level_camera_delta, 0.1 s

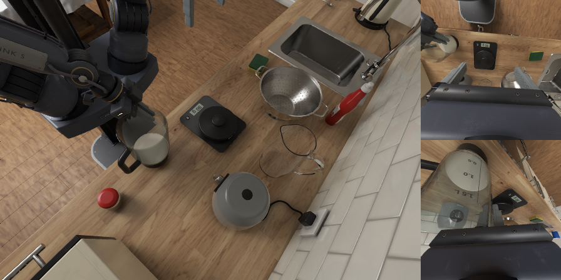R -137 571 350, 54 84 -1, -10 7 99, 10. L 17 332 517, 0 100 0, 63 0 77, 110. Camera 732, 8 90 43, 100 -8 0

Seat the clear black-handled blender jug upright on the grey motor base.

R500482499498500500490 L500500500500500500500
